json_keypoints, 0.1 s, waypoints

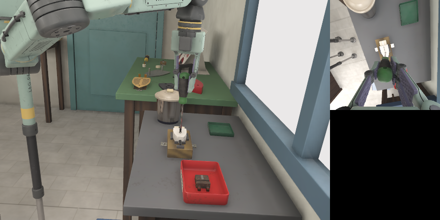R 682 147 915, 0 0 -100, 100 8 0, 28. Base. Camera 879 -623 1123, -29 89 -35, 94 33 6
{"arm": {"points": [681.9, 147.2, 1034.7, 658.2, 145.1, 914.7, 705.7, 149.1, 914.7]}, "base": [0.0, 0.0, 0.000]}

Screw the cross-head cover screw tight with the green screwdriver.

{"arm": {"points": [682.5, 147.7, 1033.7, 665.1, 155.8, 913.7, 699.9, 139.6, 913.7]}, "base": [0.2, 0.4, 0.000]}
